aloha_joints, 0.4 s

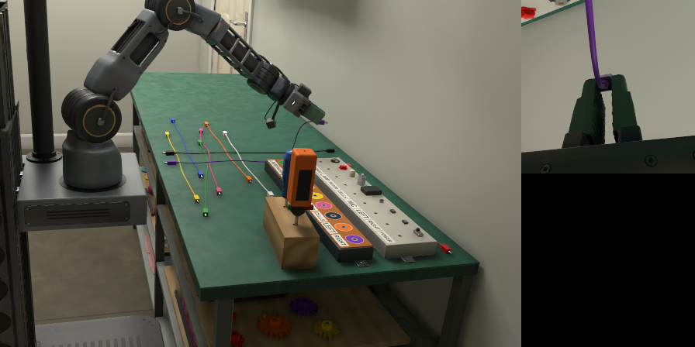R joints -17 32 97 -95 30 -64, 674 92 150, 82 -27 -51, 31 95 0, 11. Torso joints 418. Base. Camera 41 -1372 576, 29 89 -36, 96 -28 8
[-0.301, 0.559, 1.690, -1.663, 0.526, -1.118, 0.11, 0.418, 0.000, 0.000, 0.000]

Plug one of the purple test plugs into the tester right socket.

[-0.329, 0.403, 1.858, -1.358, 0.930, -1.077, 0.00, 0.418, 0.000, 0.000, 0.000]
